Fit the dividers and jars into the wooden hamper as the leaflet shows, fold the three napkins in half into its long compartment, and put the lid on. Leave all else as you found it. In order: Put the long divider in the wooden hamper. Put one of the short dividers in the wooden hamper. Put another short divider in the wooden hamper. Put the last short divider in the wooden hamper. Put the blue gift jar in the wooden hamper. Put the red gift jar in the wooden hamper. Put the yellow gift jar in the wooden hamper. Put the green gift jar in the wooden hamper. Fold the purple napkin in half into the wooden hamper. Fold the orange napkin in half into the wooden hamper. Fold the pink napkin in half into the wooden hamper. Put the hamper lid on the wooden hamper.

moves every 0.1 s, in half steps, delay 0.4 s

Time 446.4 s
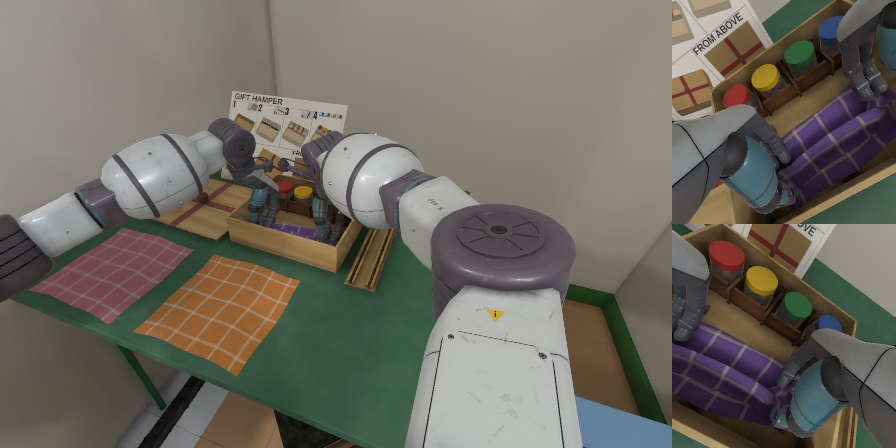C537 R497637415487594468535534587030t521533653i530583655m506583655e542560305 L453637429487594468465466413031t521468653i530417654m506416654e372591341

R500496500 L500496500
R500496500 L500496500
R500496500 L500496500
R500496500 L500496500
R500494500 L501492502
R501488502502500499500 L502488503502500499500
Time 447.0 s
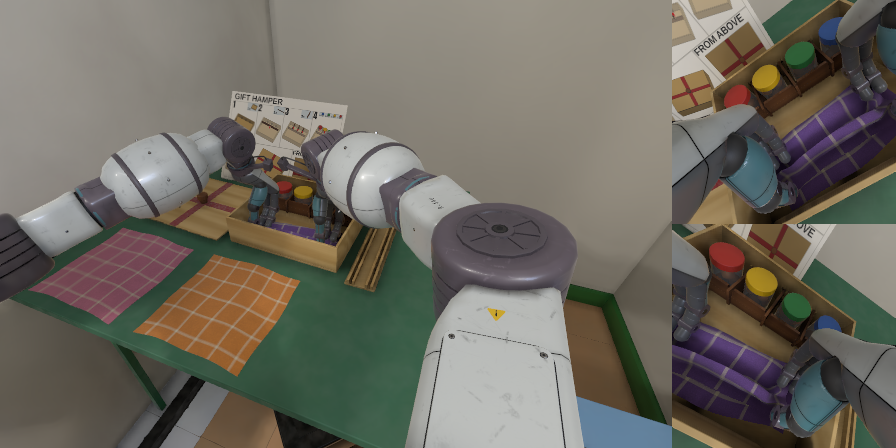C537 R497636415487594468535534587030t521533653i530583655m506583655e542560305 L453637429487594468465466413030t521468653i530417654m506417654e372591341

R502480503503500498500 L503478505503500498500e497486502
R502470503508500498500 L502470508508500498500e489484501
R501460502513500495500 L503458510513500495500
R502456499517498493500 L502456508517500493500
R502450499520500491500 L501448511522500490500
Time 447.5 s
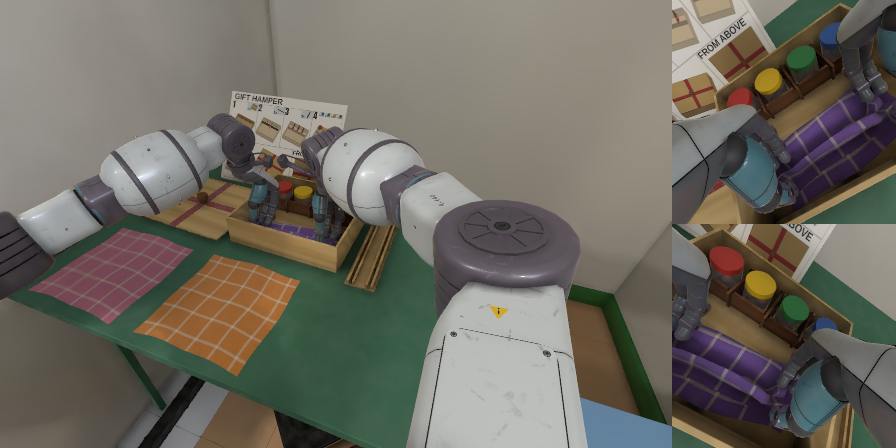C537 R497634416488594469536533587030t521533653i530583655m506583655e542559305 L453635429488594469465466413030t521468653i530417654m506417654e373590342

R501452497522500490500 L500450509524500489500
R499456498523500492500 L502456508522500490500
R501464497518500492500e521462481 L501464506518500492500
R502474499513500495500e514474488 L503474505513500495500
R500484500509500495500 L499486503507500496500
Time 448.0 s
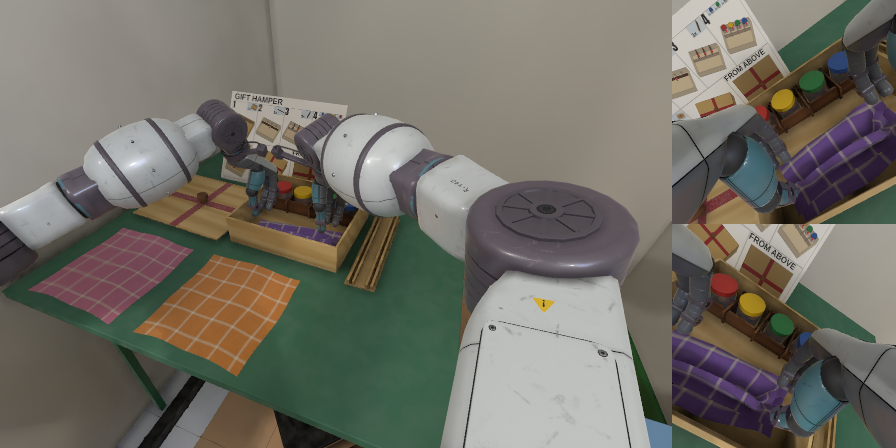C537 R498624417493598482537520591030t521533653i530583655m506583655e547552302 L454624432493598482464481409030t521468653i530417654m506417654e368587341

R501492502 L499494503503500498500
hold
hold
hold
hold
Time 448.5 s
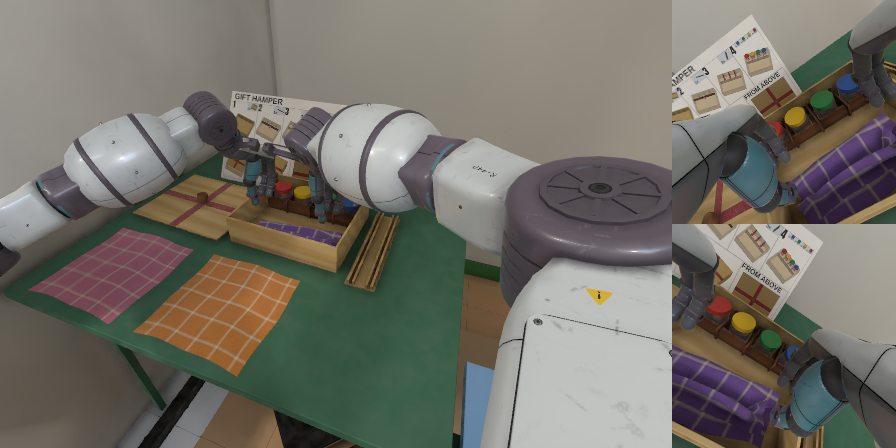C537 R498616417498600495537505593030t521533653i530583655m506583655e552545298 L454616434498600495463494407030t521468653i530417654m506417654e361587340

R497504499500498500500t500498500i500502500m500502500 L499504498t500501500i500499500m500498500
R493510499498496501500t500497500i500503500m500503500 L496510497498502501500
R488522500498494501500 L491520496495502503500i500499500
R483530503497492502500 L488530495490502503500
R479540500497490502500 L484540493487502505500
R477544499497488502500 L483544491487504505500e503504501
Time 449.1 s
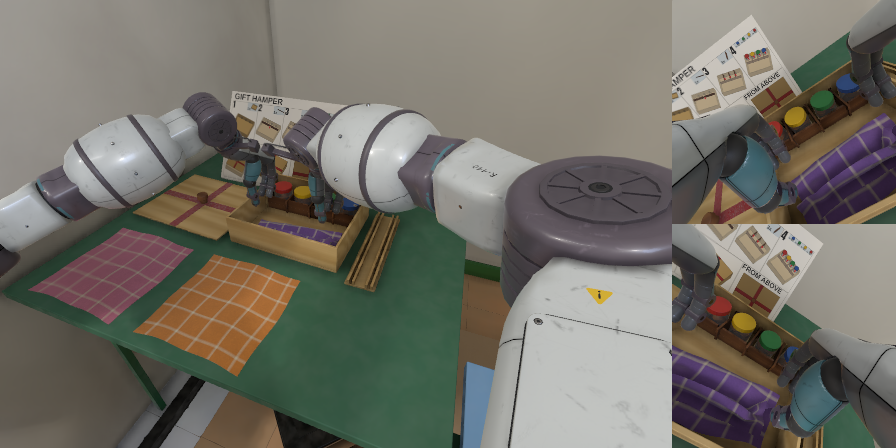C537 R498617417499600495537505593032t521532653i530584655m506584655e552544298 L454617434498600495463494407031t521468654i530416654m506416654e361587340

R476548498497486502500 L483546491487504505500e500504500
R478546501497488502500 L485544490490502506500
R484546500497492502500 L489544492491502505500
R491544500 L495542496
R499536498 L497538499
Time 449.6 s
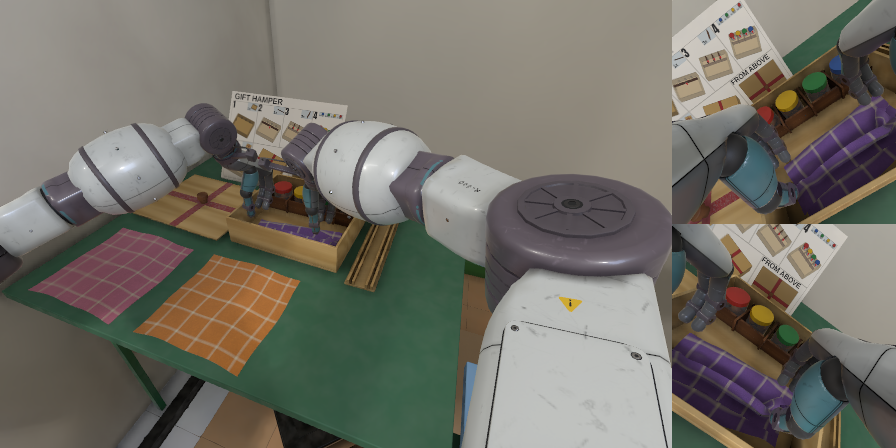C537 R494625417498600492530508595035t521530653i530586655m506586655e550549299 L451625432494599487461486409033t521468654i530416654m506415654e361589339

R501530497 L499530498
R501520497 L500518500
R500512500 L500510500
hold
R500502500 L500502500
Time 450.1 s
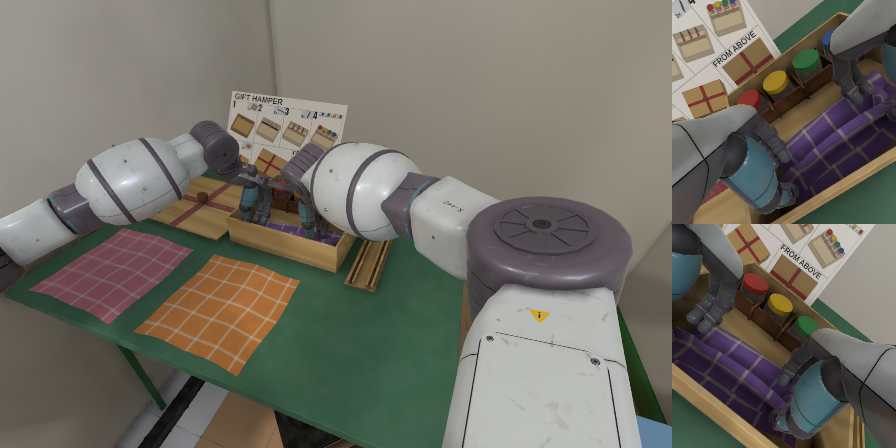C537 R490636416497599490524511596035t521530653i530586655m506586655e548556301 L449636430491598481460479411033t521468654i530416654m506415654e361593339

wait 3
Rt500505500i500495500m500496500 L502502499502500499500t500495500i500503500m500504500
R500502500502500499500t500506500i500494500m500495500 L503502498503500498500t500494500i500505500m500505500
R500502500503500498500t500506500i500493500m500494500 L503502496505500497500t500494500m500505500
R499502498503500498500t500505500i500493500m500494500 L504502495505500497500t500495500i500505500m500505500
R501500497504500500500t500505500i500493500m500494500 L504504495505500497500t500495500i500505500m500505500
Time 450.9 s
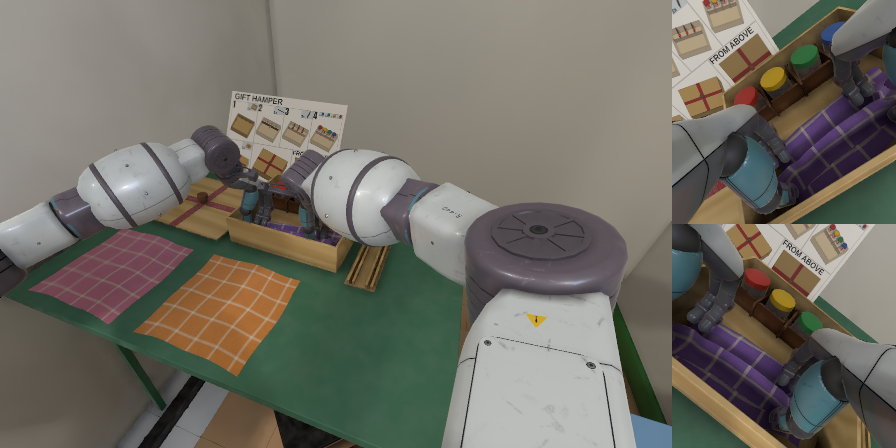C537 R490638416497599490524510596035t521530653i530586655m506586655e548557301 L449638430491598481460479411033t521468654i530416654m506415654e361594338

R499500498504500500500t500505500i500493500m500494500 L503502496507500496500t500495500i500505500m500505500
R500502500504500500500t500505500i500493500m500494500 L501502497507500496500t500495500i500505500m500505500
R497502499503500498500t500505500i500493500m500494500 L499502498505500497500t500495500i500505500m500505500
R499502498503500498500t500505500i500493500m500494500 L499504498505500497500t500495500i500505500m500505500
Rt500505500i500492499m500494500 L499504498505500497500t500495500i500505500m500505500
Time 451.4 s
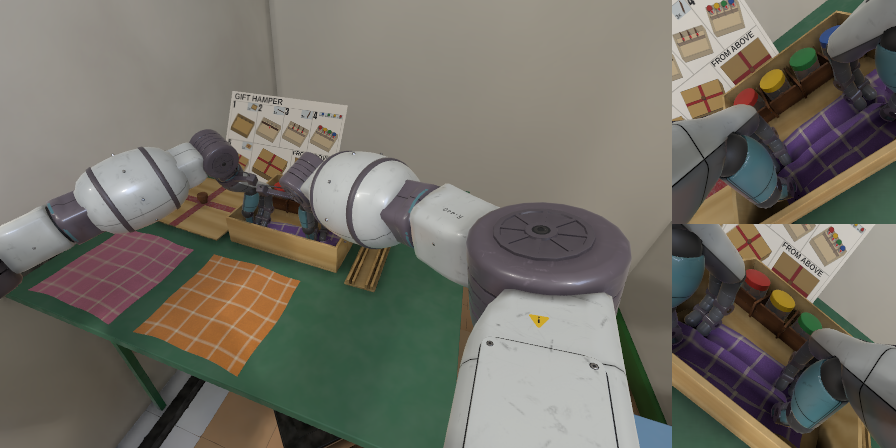C537 R490639416498600492524508597018t522538653i530576655m506577655e549557301 L450639430493599485460483410017t522460654i530423655m506423655e359595337

R500500500502500499500t500506499i500493498m500494499 Lt499495500i500506500m500505500
R500500500t500506499m500494499 L500500500503500498500t499494500i500506500m500506500
Rt500503499i500497499m500494499 Lt500494499i500507499m500506499
Rt501507498i499494498m500499499 Lt500493499i500508499m500506500
R500502500t502518494i499487495m500497498 Lt501486495i500510496m500503498
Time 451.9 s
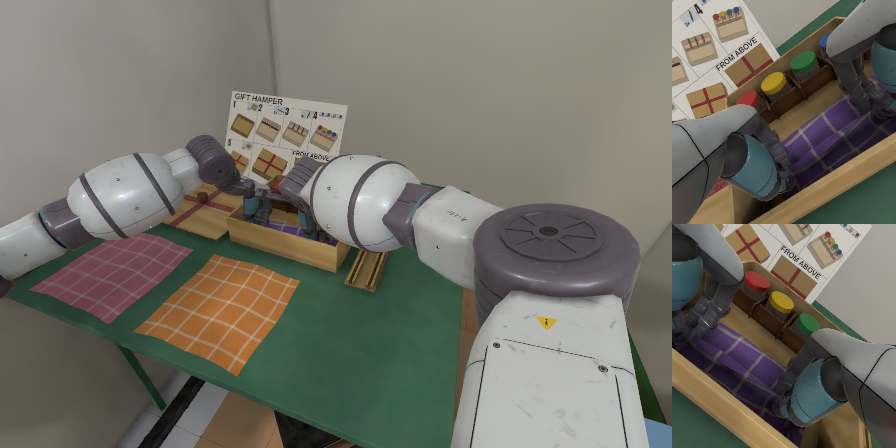C537 R490639416499600496524505597002t522545654i530566656m506568655e550557300 L450639429496599490459489409002t522453654i530430655m506431655e356597336

Rt503527489i498481492m501494496 Lt502475491i499517493m501506496
Rt503529488i498479491m501493496 Lt503466486i499522491m501509495
hold
hold
Ri496481492
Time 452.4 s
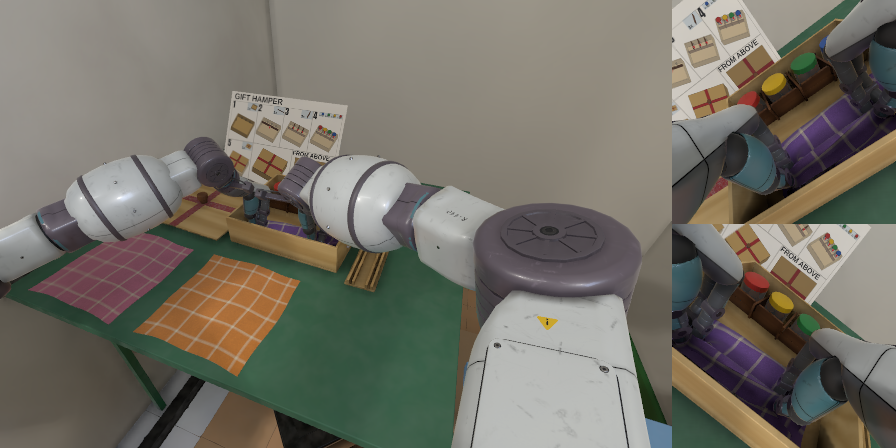C537 R490639416500600496524504597000t521547654i530564655m506563654e550557300 L450639429497600492459491409000t521452655i530434656m506438655e355598335

Ri494483492
Ri497481491
hold
L498502501
hold
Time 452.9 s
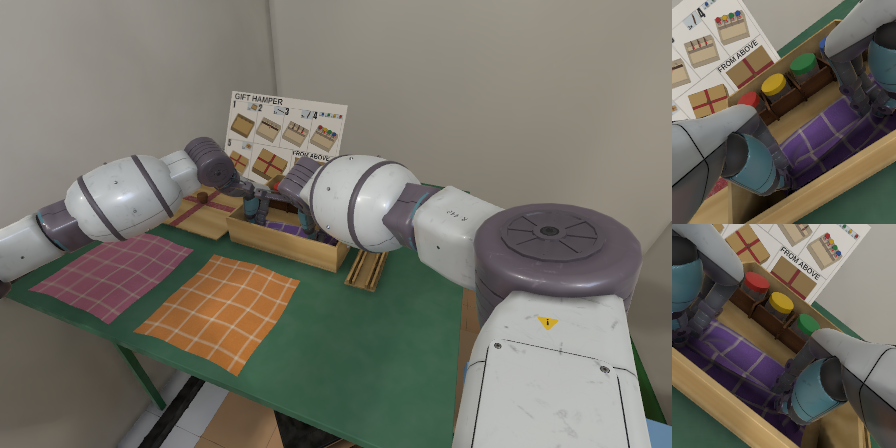C537 R490639416499600496524504597000t520549653i532563655m506562653e550557300 L450639429497600492459491409000t518453655i525436655m506439654e355598335

hold
hold
hold
hold
Lt506465486
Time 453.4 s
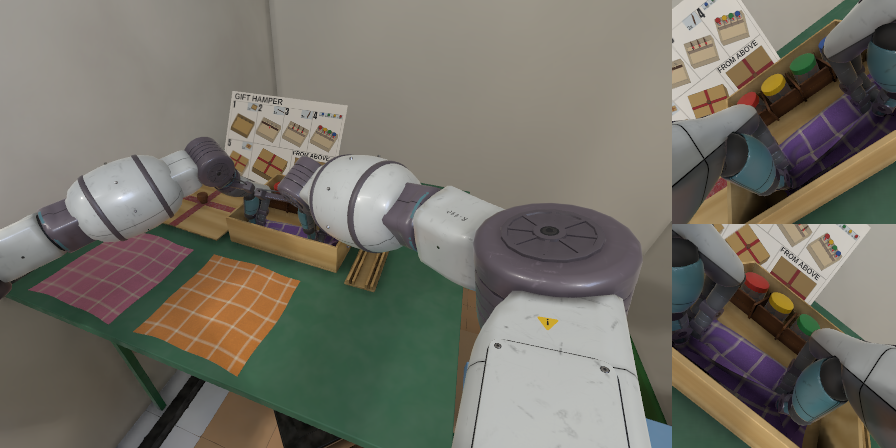C537 R490639416499600496524504597000t519549652i528564655m506562653e550557300 L450639429497600492459491409000t519453655i525436655m506439654e355598335

hold
hold
hold
hold
hold
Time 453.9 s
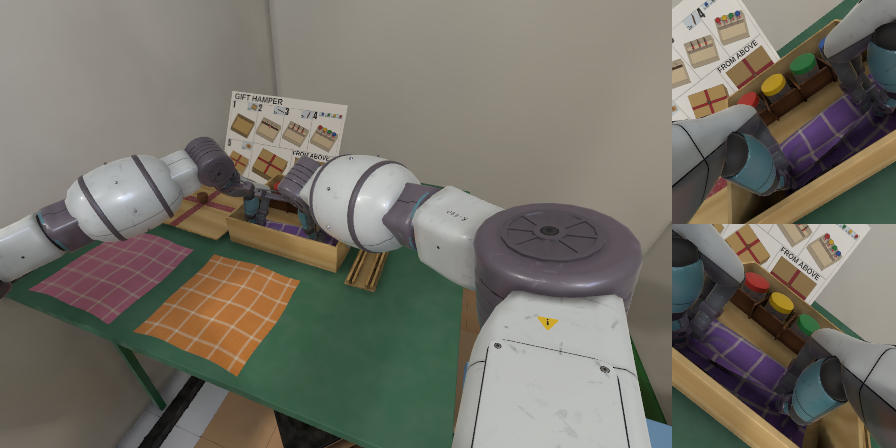C537 R490639416499600496524504597000t519549652i528564655m506562653e550557300 L451639429497600492459491409000t518453655i526437655m506439654e355598335

hold
hold
hold
hold
hold
